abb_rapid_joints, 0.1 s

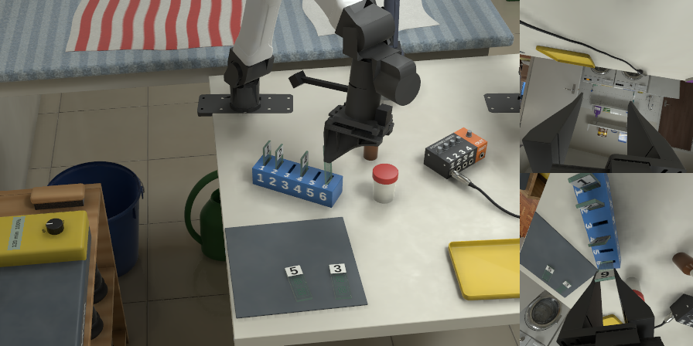R joints 39 17 92 65 102 -26, 351 -134 92, 19 -10 -98, -88 42 -22, 25. L joints 0 -42 154 5 88 -1, 351 294 117, 89 -3 -45, 4 100 0, 75. Camera 1563 -203 1031, -78 -4 -63, -3 100 -2
T_ROB_R: MoveAbsJ [38.9,17.1,92.4,65.3,101.6,-26.1], vmax, fine, tool0;
T_ROB_R: g_MoveTo 24.9;
T_ROB_L: MoveAbsJ [0.4,-42.4,154.0,5.0,88.4,-1.0], vmax, fine, tool0;
T_ROB_L: g_MoveTo 75.0;

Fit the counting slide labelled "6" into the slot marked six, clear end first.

T_ROB_R: MoveAbsJ [39.4,19.3,89.1,68.9,101.6,-25.5], vmax, fine, tool0;
T_ROB_R: g_MoveTo 14.8;
